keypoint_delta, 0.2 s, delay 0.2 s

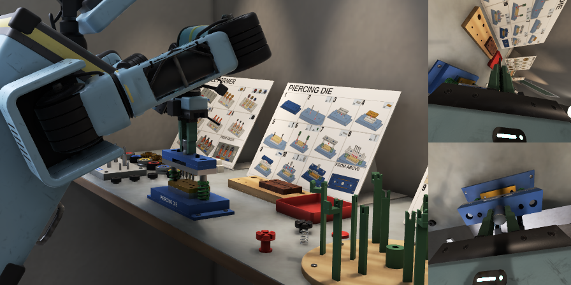R -61 244 1501, 1 100 0, 51 0 -86, 24. L -44 176 1678, 82 50 -29, 47 -87 -17, 4. Base. Camera 384, 0 15 99, 100 0 0

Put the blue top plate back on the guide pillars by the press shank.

R500503500512501480488501521 L499499500498505500503497498 B500500500
